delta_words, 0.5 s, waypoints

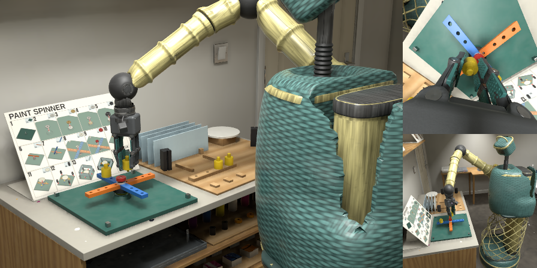R -233 591 1659, 1 100 -1, -96 1 26, 29. Base. Camera 731, 0 29 96, 100 1 0

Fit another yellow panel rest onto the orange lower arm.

R left 87 down 10 near 72 tipaway 0 close 10 B500500500
